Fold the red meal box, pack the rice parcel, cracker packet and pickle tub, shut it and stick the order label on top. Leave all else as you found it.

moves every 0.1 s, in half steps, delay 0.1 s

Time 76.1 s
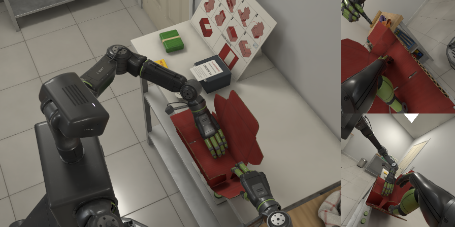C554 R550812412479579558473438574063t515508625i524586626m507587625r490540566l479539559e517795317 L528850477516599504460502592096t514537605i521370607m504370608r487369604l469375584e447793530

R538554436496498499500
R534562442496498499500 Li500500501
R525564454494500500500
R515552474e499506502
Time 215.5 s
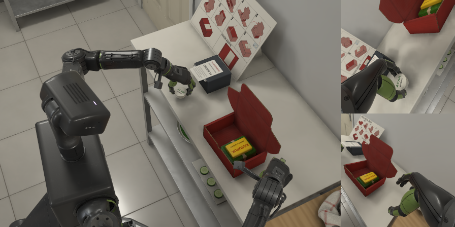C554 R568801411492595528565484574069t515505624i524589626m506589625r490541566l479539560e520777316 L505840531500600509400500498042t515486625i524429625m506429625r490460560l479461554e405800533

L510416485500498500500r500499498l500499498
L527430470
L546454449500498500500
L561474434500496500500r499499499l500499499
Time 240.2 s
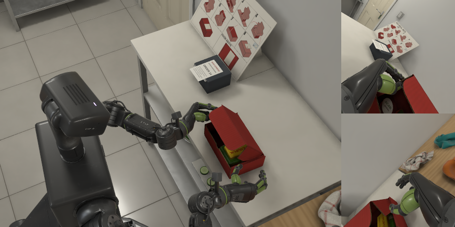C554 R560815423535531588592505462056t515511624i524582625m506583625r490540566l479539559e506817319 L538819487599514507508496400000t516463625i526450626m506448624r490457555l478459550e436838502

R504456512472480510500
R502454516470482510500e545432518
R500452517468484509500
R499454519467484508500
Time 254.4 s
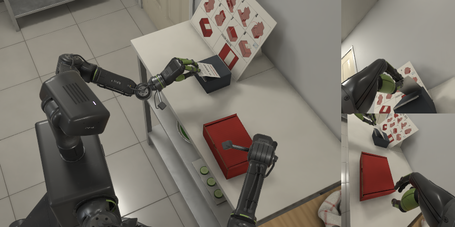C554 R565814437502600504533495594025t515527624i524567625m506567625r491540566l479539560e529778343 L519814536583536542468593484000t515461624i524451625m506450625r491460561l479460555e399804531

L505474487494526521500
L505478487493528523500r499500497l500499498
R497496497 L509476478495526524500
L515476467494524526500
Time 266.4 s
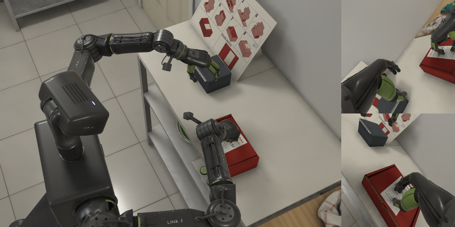C554 R541829463502600502566497575019t514529624i523563625m506564624r490541560l479541555e529780367 L526806517526597497404526511061t515491625i524416625m506416625r490460566l479461560e420786538

R501500496t501498501i501505501m500503501r500500502
R500472496t501491501i501512501m500509501r500500502l500500502
R502444479t501483501i501519501m500516501r500499503l501499503
R507434449503498497500t500483500i500517500m500516500r500499503
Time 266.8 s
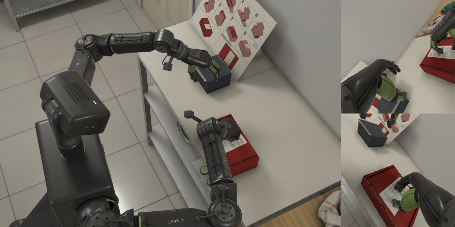C554 R541826463502600502566497575031t515524624i524571625m506571625r490541563l478540557e530779367 L527806517525597497404526511061t515491625i524416625m506416625r490460566l479461560e420786538

R513446423506496496500r500500502
R520458411509496495500r500500501e501484406
R528466408506496496500i500501500e495488403
R532468409506494496500e488494405
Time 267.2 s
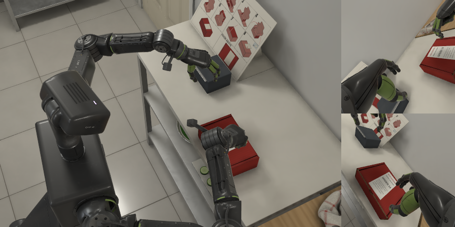C554 R545815446506600506565491576059t515510624i524584625m506584625r490540566l479539559e530774350 L526805517526597497404526511061t515491625i524416625m506416625r490460566l479461560e420786538

R533472412506494496500e481496406
R535474413506494496500e475496411
R535476411505494498500e469498415 Le502498501
R536480409505496498500e464500417
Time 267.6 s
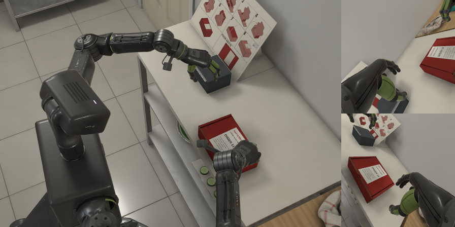C554 R552810430509599510561486578060t515509624i524584625m506584625r490540566l479539559e526773329 L527806517526597497404526511061t515491625i524416625m506416625r490460566l479461560e419786538

R528484429503496497500
R513490467
R503498493500500500500
hold
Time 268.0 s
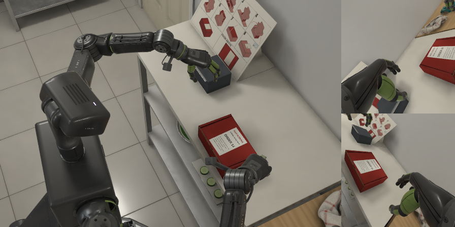C554 R558807416511599513559483579060t515509624i524584625m506584625r490540566l479539559e520773317 L526805517526597497404526511061t515491625i524416625m506416625r490460566l479461560e419786538

hold
hold
hold
hold
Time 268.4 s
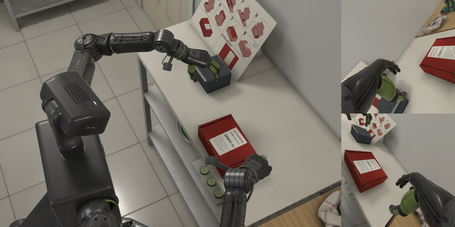C554 R558807416510599513559483579060t515509624i524584625m506584625r490540566l479539559e520773317 L526806517526597497404526511061t515491625i524416625m506416625r490460566l479461560e419786538

hold
hold
hold
hold
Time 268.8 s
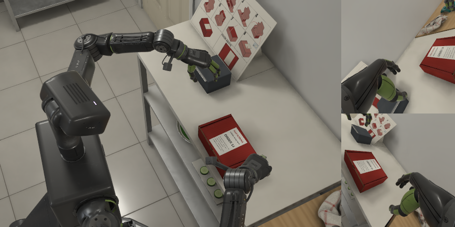C554 R558807416510599513559483579060t515509624i524584625m506584625r490540566l479539559e520773317 L526806517526597497404526511061t515491625i524416625m506416625r490460566l479461560e419786538

hold
hold
hold
hold
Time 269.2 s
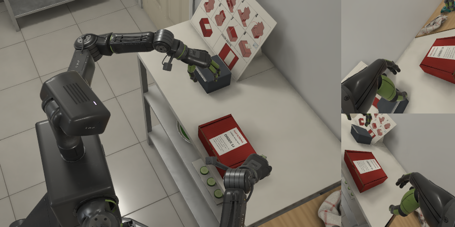C554 R558807416510599513559483579060t515509624i524584625m506584625r490540566l479539559e520773317 L526806517526597497404526511061t515491625i524416625m506416625r490460566l479461560e419786538

done
